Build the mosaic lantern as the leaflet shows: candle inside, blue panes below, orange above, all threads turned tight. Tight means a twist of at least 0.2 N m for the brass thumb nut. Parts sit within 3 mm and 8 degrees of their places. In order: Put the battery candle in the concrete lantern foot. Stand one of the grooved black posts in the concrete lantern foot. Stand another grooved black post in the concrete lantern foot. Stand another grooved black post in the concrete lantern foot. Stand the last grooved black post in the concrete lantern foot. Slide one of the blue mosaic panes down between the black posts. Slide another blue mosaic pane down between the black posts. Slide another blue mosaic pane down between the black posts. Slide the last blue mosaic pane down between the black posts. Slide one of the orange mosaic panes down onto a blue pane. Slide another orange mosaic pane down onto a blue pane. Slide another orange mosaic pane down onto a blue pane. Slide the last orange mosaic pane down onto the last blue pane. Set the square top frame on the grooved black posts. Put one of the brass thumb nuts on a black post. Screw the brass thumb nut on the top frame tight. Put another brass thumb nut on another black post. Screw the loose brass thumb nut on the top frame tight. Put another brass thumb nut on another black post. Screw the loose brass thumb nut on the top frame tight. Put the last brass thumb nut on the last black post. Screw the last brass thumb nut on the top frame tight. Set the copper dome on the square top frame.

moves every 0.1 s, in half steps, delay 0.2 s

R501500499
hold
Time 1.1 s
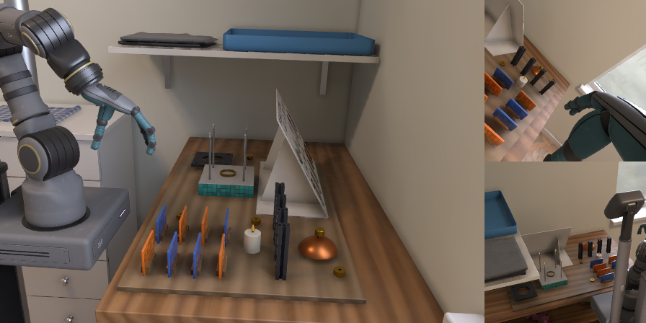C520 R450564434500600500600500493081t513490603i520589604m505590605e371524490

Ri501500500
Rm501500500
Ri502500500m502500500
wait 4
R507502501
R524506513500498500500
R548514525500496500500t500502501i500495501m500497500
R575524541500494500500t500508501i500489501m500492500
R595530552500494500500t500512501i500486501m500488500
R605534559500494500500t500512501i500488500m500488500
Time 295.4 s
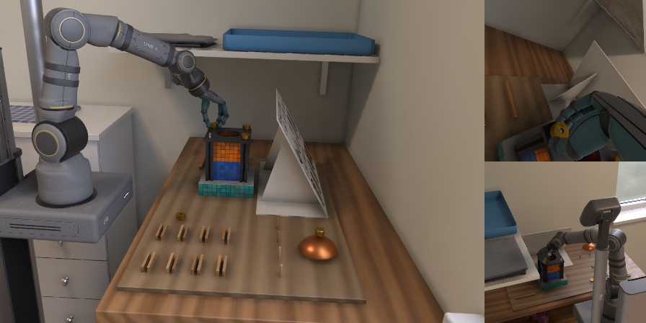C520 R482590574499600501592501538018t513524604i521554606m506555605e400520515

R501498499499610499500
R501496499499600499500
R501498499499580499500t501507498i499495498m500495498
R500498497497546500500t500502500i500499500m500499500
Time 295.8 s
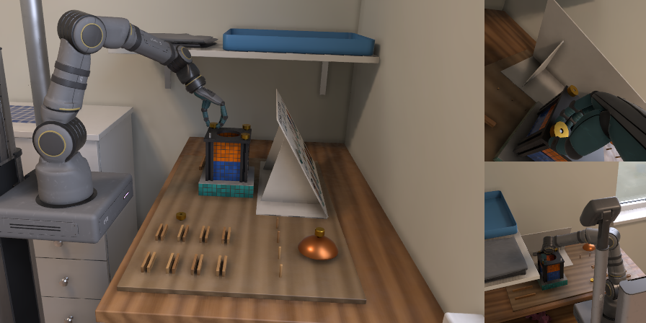C520 R482590574499600501597501474018t514523604i520554606m505555605e408522517

R500498497497510500500t500500499i500501500m500501500
R500498497500472500500t500499500i500502500m500502500
R500500497500442500500t500499500i500503500m500503500
R500500497500414500500t500498500i500503500m500503500
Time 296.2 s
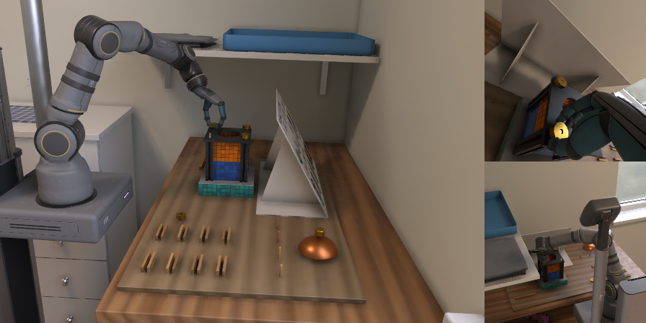C520 R482590574500600500588500452021t513522605i520555606m505556606e415525521

R500500497500396500500t500495500i500507500m500505500
R500498497500396500500i500505500
R500498497501402499500t500498500
R501498499503408500500
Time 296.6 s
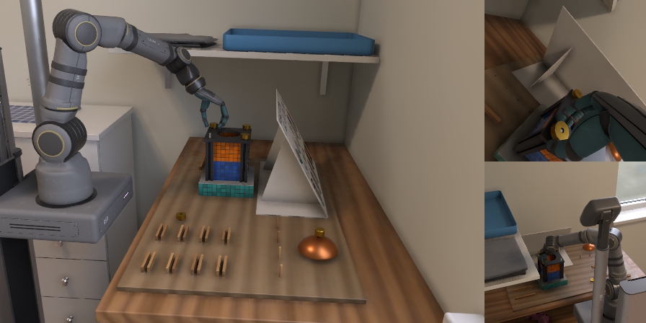C520 R482590574499600500600501505029t513518605i520560606m505560605e405521516

R504498499501410499500
R506496497501410499500
R504498499500402500500e554508466
R500498500501392501500
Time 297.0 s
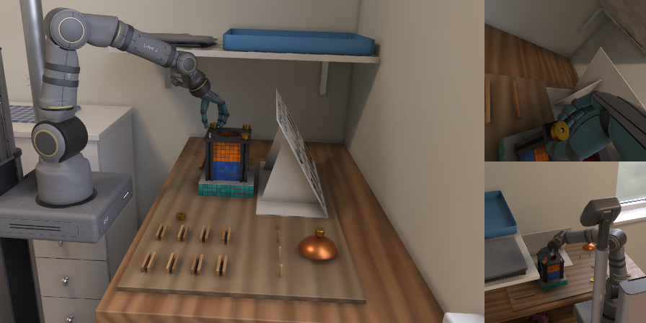C520 R482590574500600500580500560032t513517605i520562606m505561605e400520515

R500498500503384500500
R500498500503380500500
R501500499501380499500
R501500499500380500500
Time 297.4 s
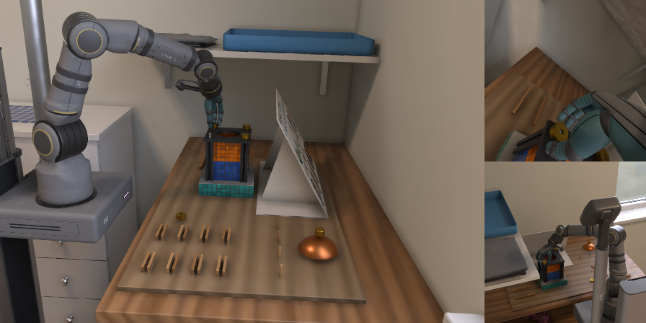C520 R482590574500600500523500597032t513517605i520562606m505561605e413523507

R501500499500382500500
R500502497500384500500t499503500i500497500m500498500
R500502497500398500500t499506500i500493500m500495500
R500502497499418501500m500495500
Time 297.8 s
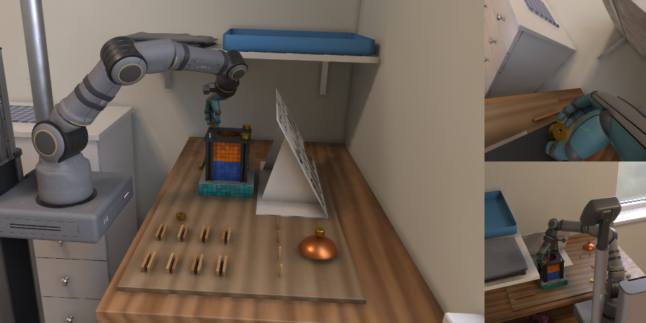C520 R482589574500600501448500586032t513517605i520562606m505561605e434536504

R500500497497446500500t500505500i500493500m500495500
R499498499499472499500t500504500i500498500m500495500
Rt500500499i499497500m500499500
Rt500504499i499496499m500498499
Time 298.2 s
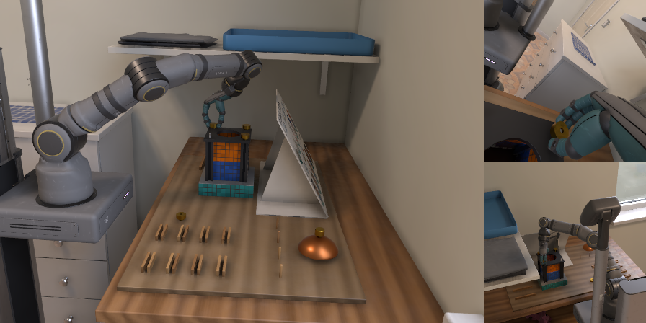C520 R482590574500600500414500551021t513522605i521555606m505556606e445548514

Rt501509498i499494498m500497498
Rt501512497i499493498m500495498
hold
R500498497500502500500i499493498m500495498
R500498497500522500500t500511497
R501498499500548500500
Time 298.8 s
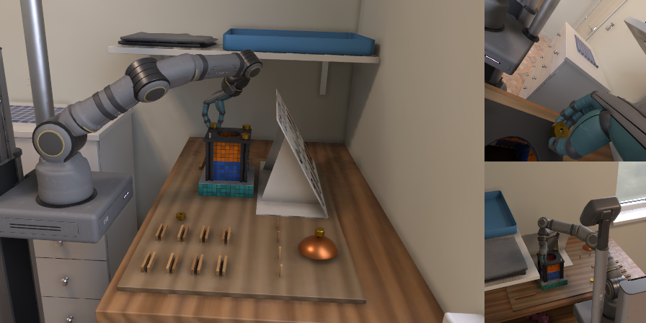C520 R482590574500600500413500550019t513524604i520554606m505555605e445548515

R500496497501578501500
R500496500501602501500
R499496499501616501500
R499498499500620500500
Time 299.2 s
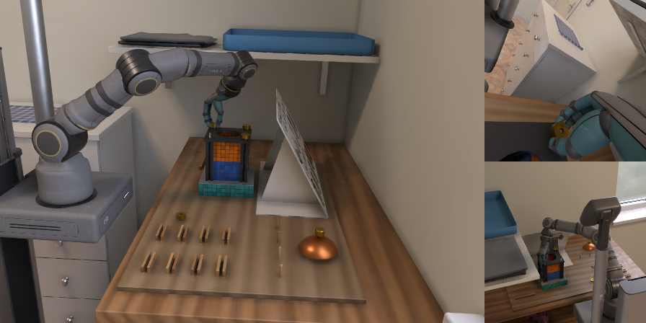C520 R482590574500600500435500576018t512524604i521554606m505555605e441543509

R501498499500620500500
R501498499500622500500
R501498499500622500500
R501498499499620499500
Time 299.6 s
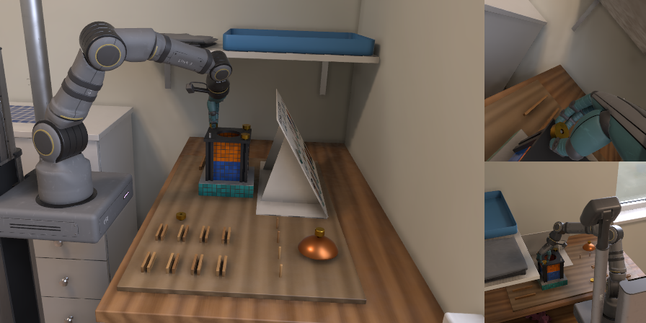C520 R482590574499600500507500600018t511523604i521553606m505555605e423528503

R503498497500610497500
R501498496501600499500t503511497m500494498
R500498497500592500500
R500498497500592500500
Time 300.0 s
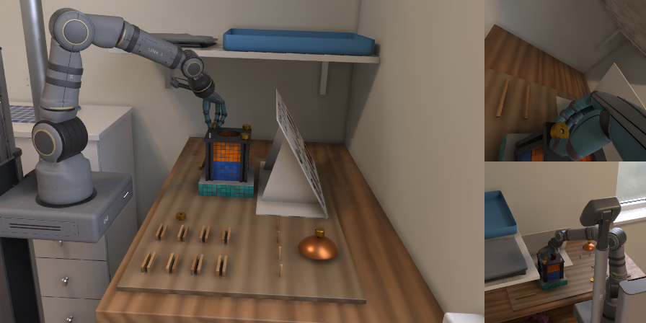C520 R482590574500600499573501568018t511524604i521553606m505555605e403520513

R501498499500592500500
R501498499499600499500
R503498497499610499500
R503496497499608499500
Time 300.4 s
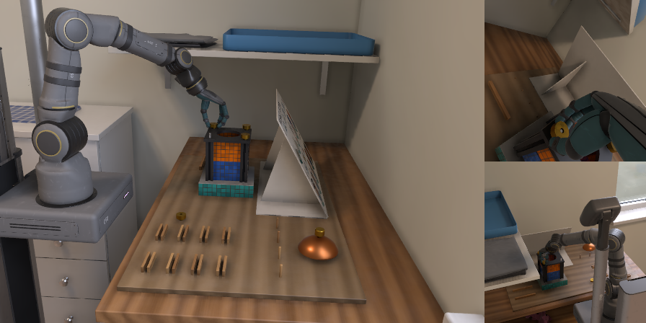C520 R482590574499600500599501516018t512524604i521554606m505556605e401520515

R503496497499596499500
R500498497499566499500t501506499i499496499m500497499e558526524
Rt500501500i500501500m500501500
R500498497500492500500t500499500
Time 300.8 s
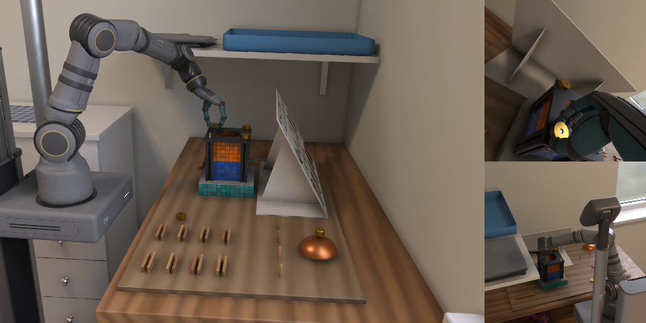C520 R482590574500600500588500453018t513523604i521553606m505555605e413524519

R500498497500460500500i500502500m500502500
R500498497501428501500t500499500i500502500m500503500
R500500497501402501500t500498500i500503500m500503500
R500500497501392501500t500495500i500507500m500504500
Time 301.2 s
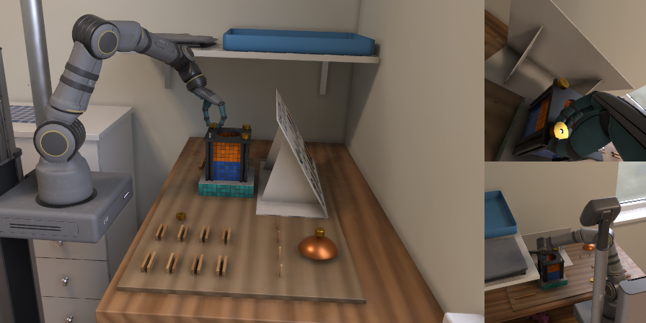C520 R482590574500600500592500460022t513521605i521555606m506557605e415524519

R500500497500396500500i499505500
R501498499501406499500t500497500
R501498499501410499500
R504498499501410499500
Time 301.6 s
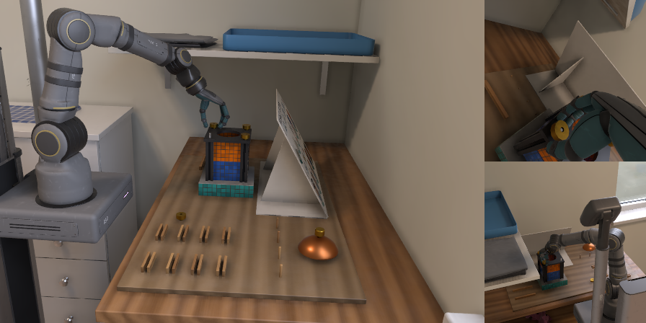C520 R481590574499600499597501525031t513517605i520561606m506561605e402520515

R504498499501406499500
R503498500503396500500e566514453
R503498500503386500500
R501496499503380500500
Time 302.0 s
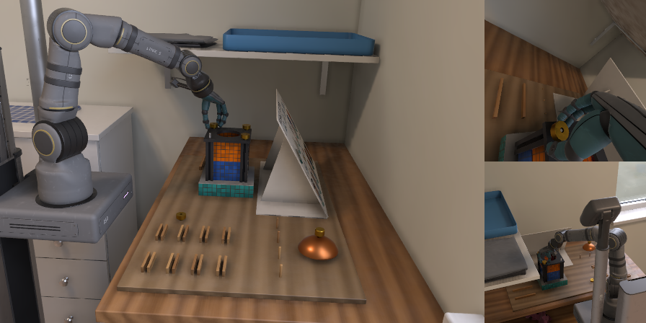C520 R482590574500600499567501574032t513517605i520562606m506561605e402520513

R501498499501378499500
R500500497500378500500
R501502499500378500500
R501502499500380500500
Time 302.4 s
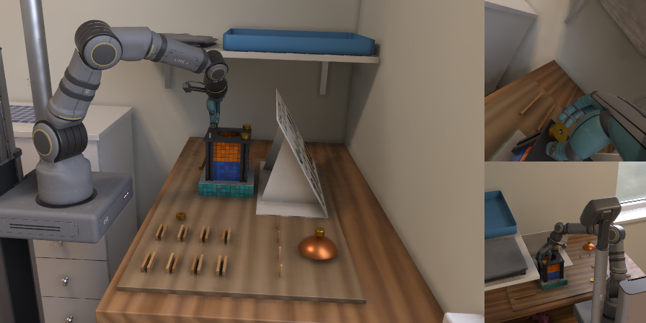C520 R482589574500600500497500600032t513517605i520562606m506561605e421527502

R500502497500384500500t500505500i500495500m500496500
R500500497499400501500t500506500i500493500m500495500
R499500499499424501500t500506500i500493500m500495500
R499500499500454500500t500505500i500493500m500495500
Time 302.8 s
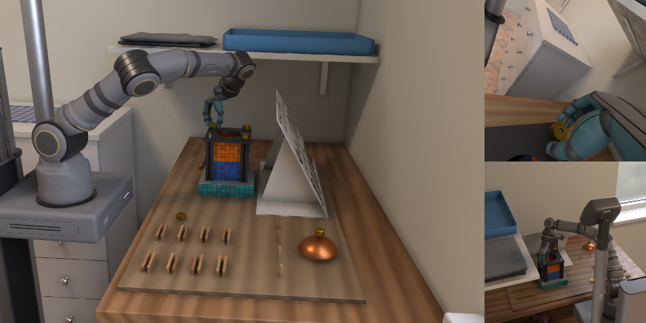C520 R482590574500600501428500570028t513519605i520559606m506560605e441543506

R499498499499478499500t500505500i500498499m500495500
Rt500501500i500497499m500499500
Rt500505499i499495499m500498499
R500498497t500509497i499493498m500496498
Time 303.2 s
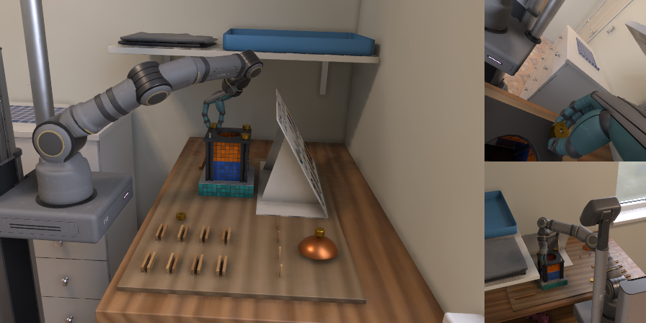C520 R482590574500600500412500547020t513522605i520555606m506555606e446550515

Rt500508497
hold
R500498497500506500500t500508498
R500498497500528500500
R501498499500556500500
R501496499501586499500t501509498
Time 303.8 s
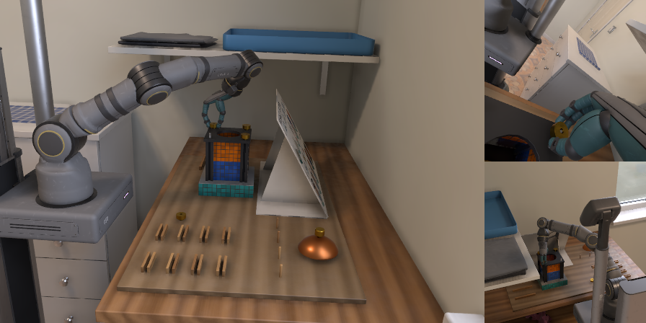C520 R482590574500600500412500548019t513523604i520554605m506555605e446550515

R501496499501604499500t501510497m499495498
R500496497503616500500t501511497i499493498
R500498497501618501500
R501498499501620501500
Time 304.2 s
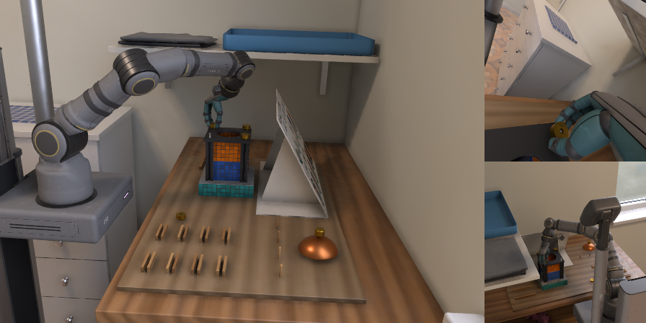C520 R482590574501600500443501582019t513523604i521554605m506555605e439541504

R501498499500618500500
R501498499500618500500
R501498499500616500500
R501498496500608500500
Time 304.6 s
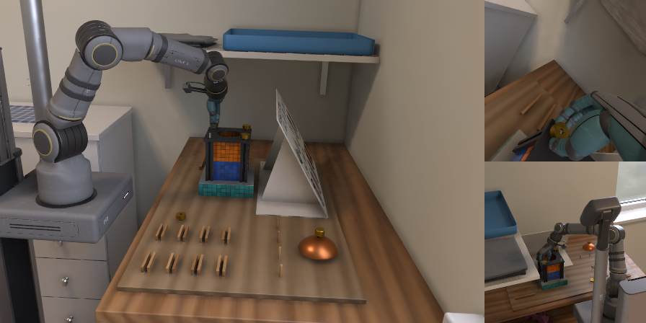C520 R482590574500600500516500599018t512523604i521553605m505555605e419526503

R500498497500598500500t502509498i498495499
R500498497500592500500t502510498i498494499
R500498497500588500500
R500498497500588500500i499493498
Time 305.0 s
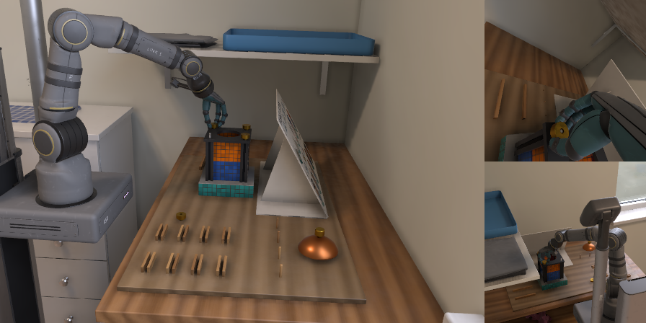C520 R482590574499600500576501564018t512524604i521554605m505555605e402520513

R503498497499584499500m500494498
R503498497499576499500t502508498i499493498m500495498
R503498497499550499500t501504499i499498499m500498499
R500498497500520500500t500501500i500501500m500501500
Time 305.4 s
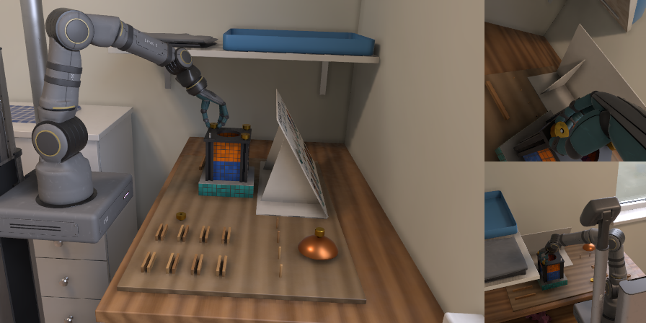C520 R482590574499600500599501514018t513524604i521554606m505555605e402520515

R500498497500482500500t500499500i500502500m500502500
R500498497500452500500t500499500i500502500m500502500
R500500497500428500500t500498500i500503500m500503500
R500500497501418501500t500496500i499505500m500505500
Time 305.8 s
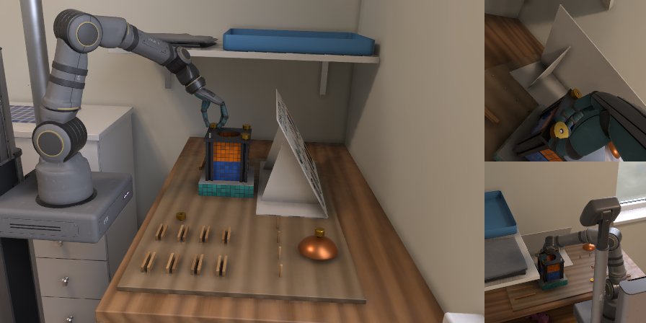C520 R482590574500600500600500497021t513522605i521555606m505556605e405521516

R503498497501412501500t500495500i499507500
R504498499501410499500i500504500
R504498499501410499500t500498500e534504472
R501498499501404499500
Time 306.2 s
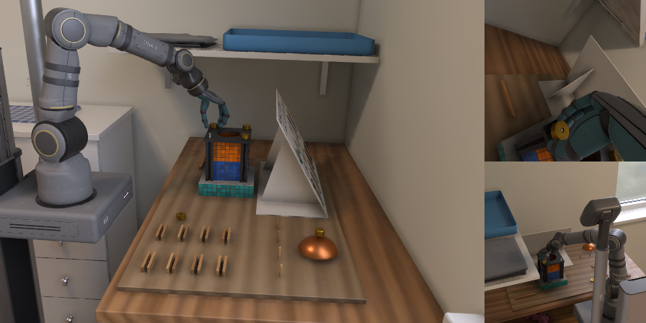C520 R481590574499600500590501544029t513519605i520560606m505561605e400520515

R501496499501392499500
R500498500503382500500i500499499
R501498499501378501500e629568436
R501500499500378500500
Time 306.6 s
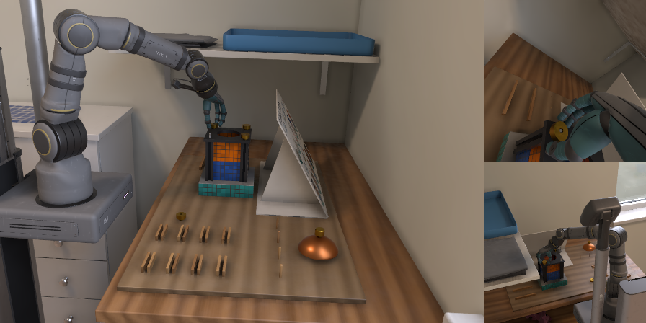C520 R482590574500600499547501588033t513517605i520562606m505562605e409522508

R501502499500380500500
R501502499500380500500
R500502497500380500500
R500502497500388500500t500506500i500496500m500495500
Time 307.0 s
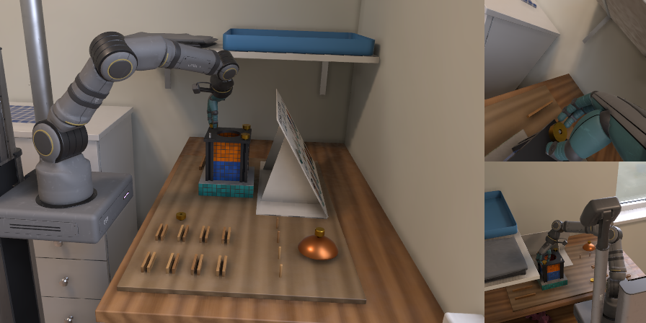C520 R482589574500600500471500596032t513517605i520561605m505562605e433535500

R499500499500406500500
R499500499499432501500i500496500m500495500
R499498499499462499500t500505500i500496500m500495500
R499498499499484499500t500505500i500496500m500495500
